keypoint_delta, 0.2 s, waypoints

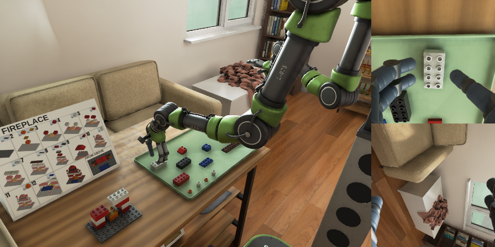R 382 482 1390, -45 50 74, -34 -86 38, 126, tips 0 -75 146, 12 74 147, -12 74 147. L -91 691 923, 0 100 -1, -65 1 76, 42, tips 0 30 145, 12 -29 147, -12 -29 147. Base. Camera 751, 2 50 87, 100 -4 0

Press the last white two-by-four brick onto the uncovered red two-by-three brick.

R500500500t500500500i500500500m500500500 L503504503503500498497501505t500500500i500500500m500500500 B500500500
